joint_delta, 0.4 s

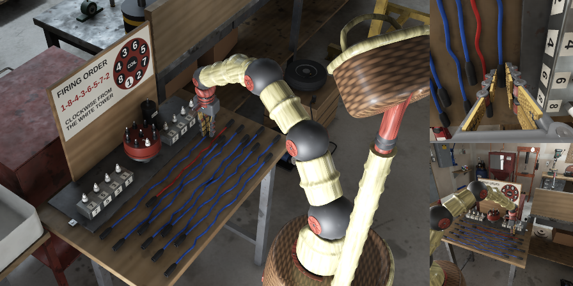R joints 40 39 21 69 -5 49 70, 564 -476 23, -2 -7 -100, 96 -29 0, 16. Torso joints 171. Base. Camera 52 937 1440, 23 -67 -70, -95 -32 0

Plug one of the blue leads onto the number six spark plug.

R521487486496576530465484 B500500500
